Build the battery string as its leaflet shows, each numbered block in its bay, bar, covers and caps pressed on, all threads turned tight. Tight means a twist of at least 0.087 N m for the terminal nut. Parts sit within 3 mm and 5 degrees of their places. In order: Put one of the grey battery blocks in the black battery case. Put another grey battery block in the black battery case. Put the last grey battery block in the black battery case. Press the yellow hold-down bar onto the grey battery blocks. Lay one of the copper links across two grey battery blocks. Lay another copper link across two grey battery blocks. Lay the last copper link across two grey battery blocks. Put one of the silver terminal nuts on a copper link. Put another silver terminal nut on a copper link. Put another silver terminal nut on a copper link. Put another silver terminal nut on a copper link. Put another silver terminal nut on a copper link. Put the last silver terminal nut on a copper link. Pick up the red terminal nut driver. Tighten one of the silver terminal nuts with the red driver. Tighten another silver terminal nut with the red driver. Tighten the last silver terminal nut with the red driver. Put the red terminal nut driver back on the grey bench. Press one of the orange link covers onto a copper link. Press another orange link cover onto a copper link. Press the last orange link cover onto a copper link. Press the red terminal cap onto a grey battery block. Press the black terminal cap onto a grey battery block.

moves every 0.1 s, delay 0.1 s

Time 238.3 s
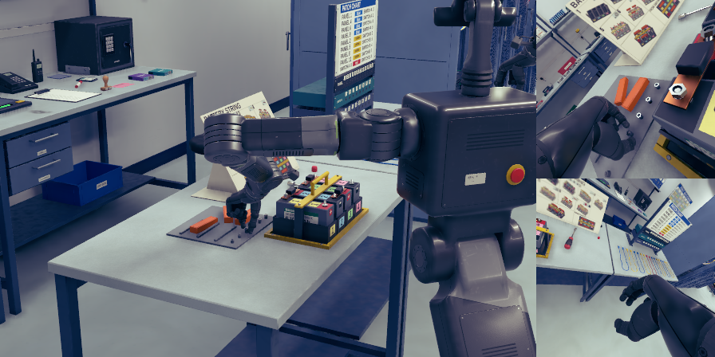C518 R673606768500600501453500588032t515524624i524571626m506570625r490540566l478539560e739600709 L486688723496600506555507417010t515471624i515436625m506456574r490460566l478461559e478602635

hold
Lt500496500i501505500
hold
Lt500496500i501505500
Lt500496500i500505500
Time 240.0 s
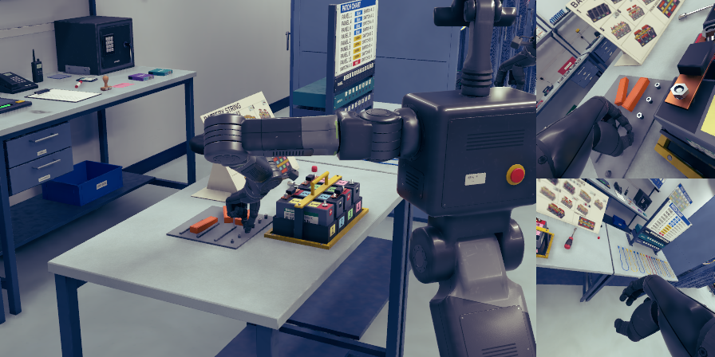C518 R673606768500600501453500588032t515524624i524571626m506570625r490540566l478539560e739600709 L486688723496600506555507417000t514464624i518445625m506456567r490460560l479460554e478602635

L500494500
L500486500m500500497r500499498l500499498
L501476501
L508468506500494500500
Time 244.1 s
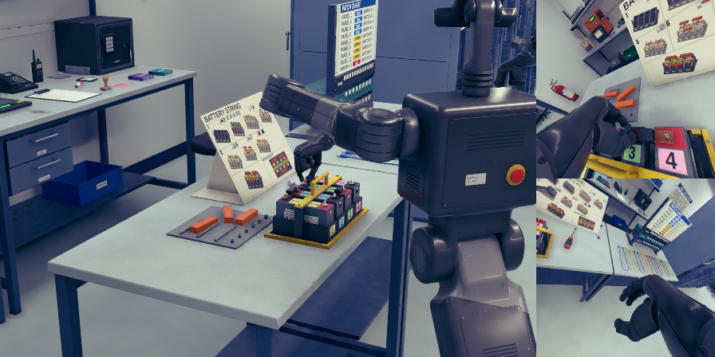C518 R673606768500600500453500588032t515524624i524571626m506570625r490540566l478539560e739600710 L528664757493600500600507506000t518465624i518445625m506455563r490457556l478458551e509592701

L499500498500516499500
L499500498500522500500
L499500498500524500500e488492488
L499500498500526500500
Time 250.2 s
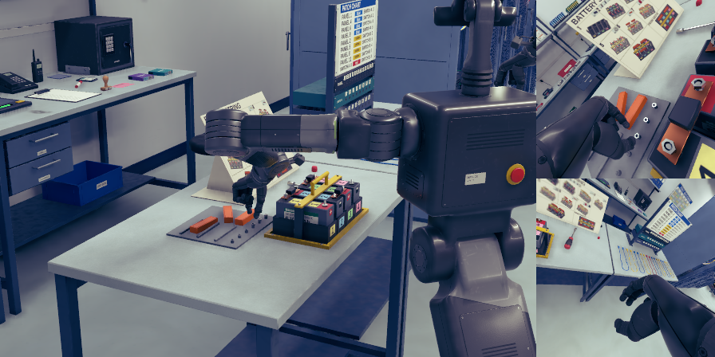C518 R673606768500600501453500588032t515524624i524571626m506570625r490540566l478539560e739599709 L490681731496600506555507417009t515470624i515437626m506456575r490460566l478461559e478600642

L500513500
L500512500
L500508500
L500504499
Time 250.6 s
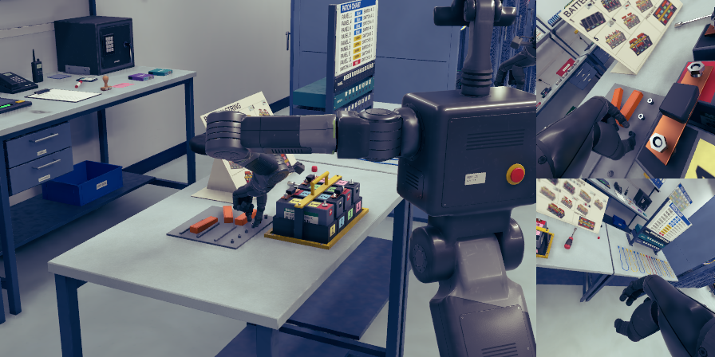C518 R673606768500600500453500588032t515524624i524571626m506570625r490540566l478539560e739599709 L491687732496600506555507417010t515471624i515436626m506456575r490460566l478461559e478602644

hold
hold
hold
Lt500498500i500504500
Lt500495500i501506500
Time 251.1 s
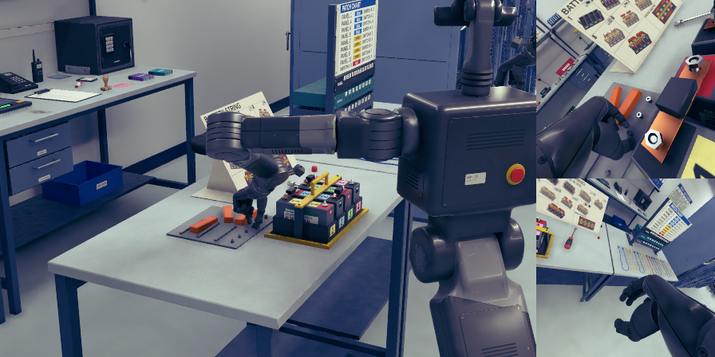C518 R673606768500600500453500588032t515524624i524571626m506570625r490540566l478539560e739599709 L491688731496600506555507417010t515471624i515436626m506456575r490460566l478461559e478603645

Li501507500
Lt500495500i501507500
Lt500496500i501506500
Lt500499500
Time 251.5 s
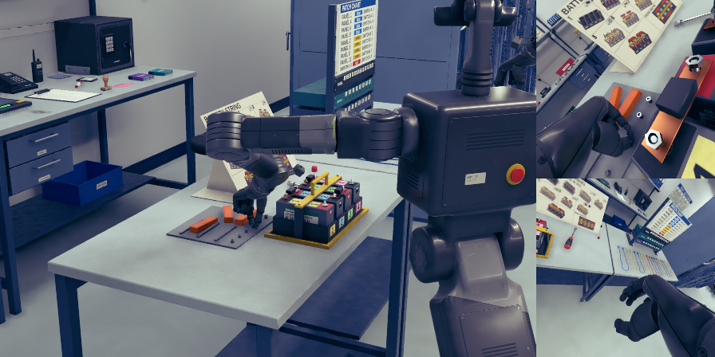C518 R673606768500600500453500588032t515524624i524571626m506570625r490540566l478539560e739599709 L491688731496600506555507417001t515466625i516443626m506456575r490460566l478461559e478603645

Lt501494498i501508497m500501499
L500500500500501500500t501487496i502514494m500500497r500500497l501500498
Lt502483494i503518492
Lt502483494m500500497r500500497l501500497
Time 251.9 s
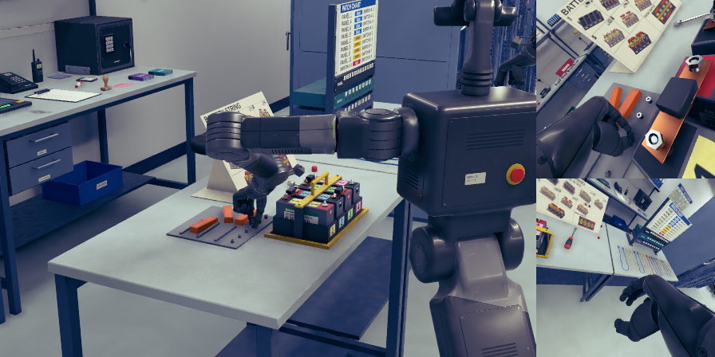C518 R673606768500600500453500588032t515524624i524571626m506570625r490540566l478539560e739599709 L491688732496600506555507417000t514465624i516446626m506456573r490460564l479461558e478603644

Lt503482494i503518493m500500497r500500497
Lm500500497l501500498
Lm500500497r500500497l500500498
hold
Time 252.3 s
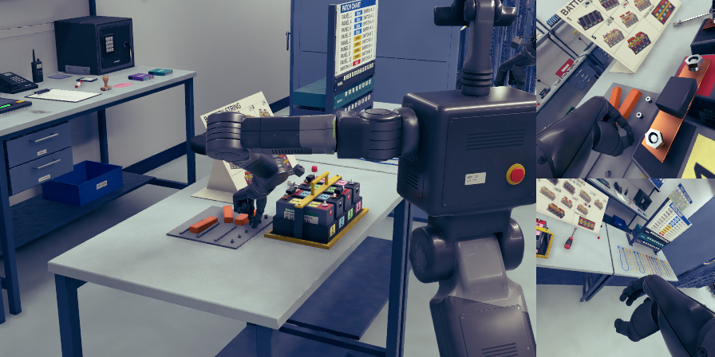C518 R673606768500600500453500588032t515524624i524571626m506570625r490540566l478539560e739599709 L491688731496600506555507417000t514465624i516445626m506456569r490460561l479461555e478603644

L500495499m500500497r500499497l500500498
L500490500
L501480501500499500500m500500497r500499498l500499498
L503470502500498500500e499489496
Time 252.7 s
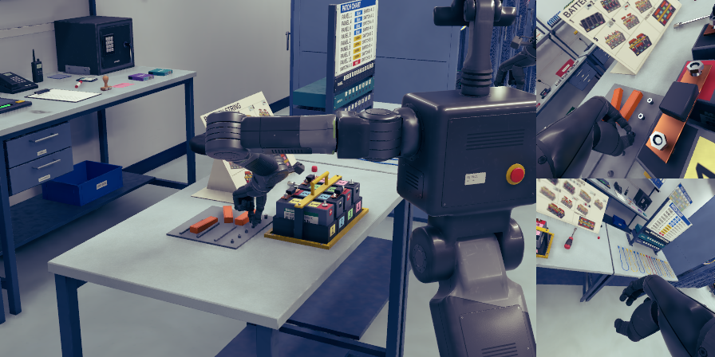C518 R673606768500600500453500588032t515524624i524571626m506570625r490540566l478539560e739599709 L491685731496600506555507417000t514464624i516445626m506456566r490459558l479460553e478602644

L514464512500491500500m500500497r500499498e501487514
L526462523500483500500m500499498l500499499e505487538
L536461533500477500500e511486559
L540462538500474500500r500498499l500499499e519483570
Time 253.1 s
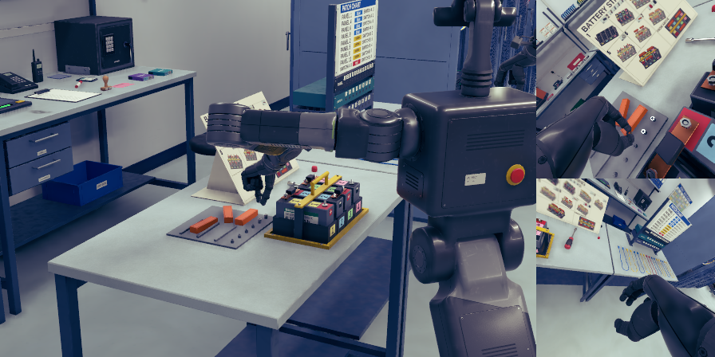C518 R673606768500600501453500588032t515524624i524571626m506570625r490540566l478539560e739599709 L498671738496600506568507427000t514464624i516445626m506455563r490458556l478459552e479598649

L543466540499471500500e529484577
L544470541499470500500e539487578
L546477541500469500500e549493576
L547482542500469501500e557499571
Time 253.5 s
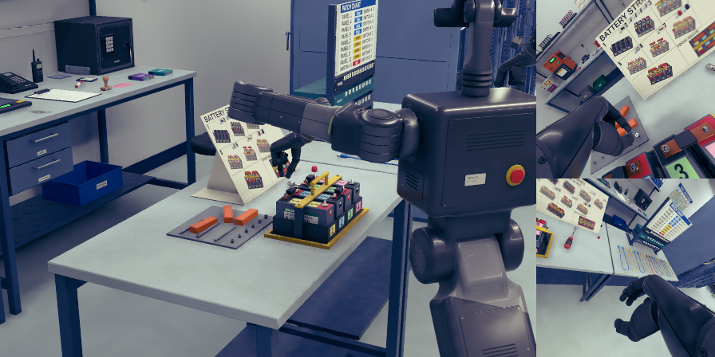C518 R673606768500600500453500588032t515524624i524571626m506570625r490540566l478539560e739600709 L515657754494600503592507461000t514464624i516445626m506455563r490457556l478458551e490592679

L546496540500470500500e563508564
L542508536500473500500e564510552
L528516523500481500500e549509534
L513516511501490500500e528506517
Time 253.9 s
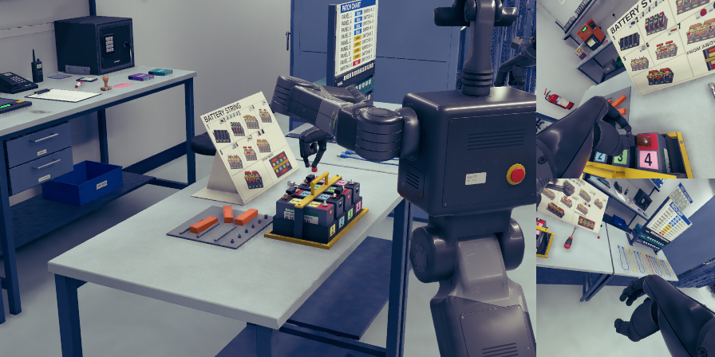C518 R673606769500600500453500588032t515524624i524571626m506570625r490540566l478539560e739599709 L534657770493600500600507501000t514464624i516445626m506455563r490457556l478458551e516593706

L503512502
L499504499
hold
L499499500500500500500
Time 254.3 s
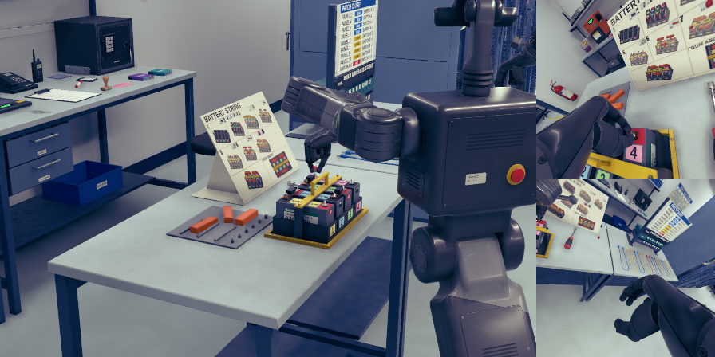C518 R673606768500600500453500588032t515524624i524571626m506570625r490540566l478539560e739600709 L536661772493600500600507506000t514464624i516445626m506455563r490457556l478458551e523595710

L500499500
hold
hold
hold
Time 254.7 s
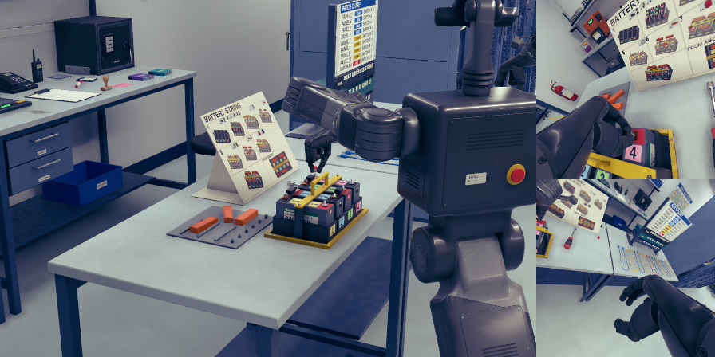C518 R673606769500600500453500588032t515524624i524571626m506570625r490540566l478539560e739600709 L536662772493600500600507507000t514464624i516445626m506455563r490457556l478458551e523595710

L498499498
L498499497
hold
hold
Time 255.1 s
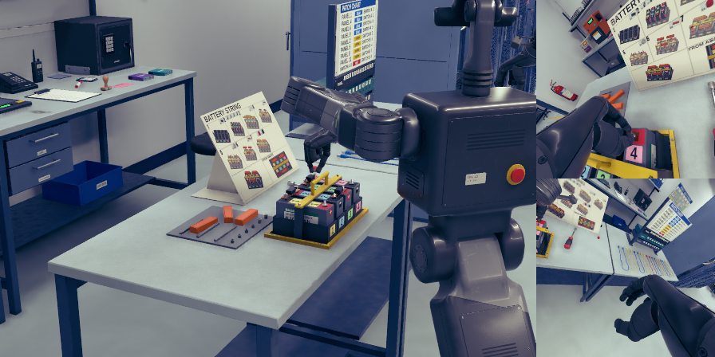C518 R673606768500600500453500588032t515524624i524571626m506570625r490540566l478539560e739600709 L536662772493600500600507507000t514464624i516445626m506455563r490457556l478458551e522595710

Lt504483494
hold
hold
hold
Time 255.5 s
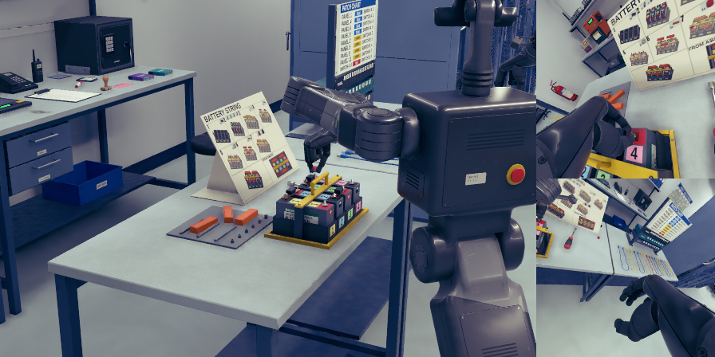C518 R673606768500600500453500588032t515524624i524571626m506570625r490540566l478539560e739600709 L536662772493600500600507507000t516465624i516445626m506455563r490457556l478458551e522595710

hold
hold
L499502499
L499505499
L499505499
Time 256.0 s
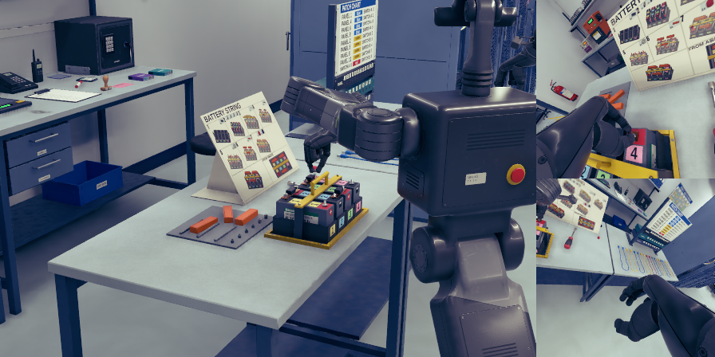C518 R673606768500600500453500588032t515524624i524571626m506570625r490540566l478539560e739600709 L536662772493600500600507507000t516465624i516445626m506455563r490457556l478458551e522596710

L499504499500501500500
hold
L499500498500500500500
hold
